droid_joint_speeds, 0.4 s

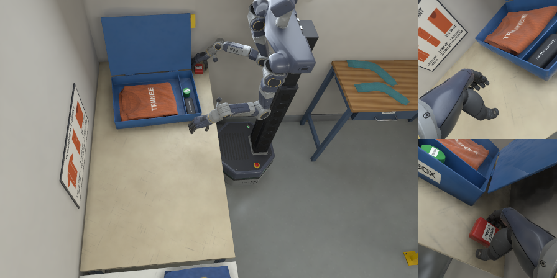R joints 2 -17 20 104 21 -54 -25, 369 -300 819, 0 0 -100, 100 -4 0, 72, tips 15 3 124, 21 90 126, 5 90 125, -13 91 122, -27 91 109. L joints -9 2 31 112 18 -81 -30, 431 269 927, 0 0 -100, -98 17 0, 63, tips 15 -8 125, 21 -86 126, 4 -85 126, -13 -86 122, -28 -88 109. Torso joints 677. Base. Camera 643 1292 2462, -14 -52 -84, -99 11 10

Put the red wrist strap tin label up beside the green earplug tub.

[-0.02, 0.01, -0.09, 0.01, -0.10, 0.02, 0.13, 0.26, 0.001, 0.003, 0.000, 0.000, 0.000, 0.000, 0.000, 0.000, 0.000, 0.000, -0.003, 0.000, 0.000, 0.000, 0.000, 0.00, 0.00, 0.00, 0.00, 0.00, 0.00, 0.00, 0.35, 0.000, 0.000, 0.000, 0.000, 0.000, 0.000, 0.000, 0.000, 0.000, 0.000, 0.000, 0.000, 0.000, 0.000, 0.000, 0.000, 0.000, 0.000, 0.000]
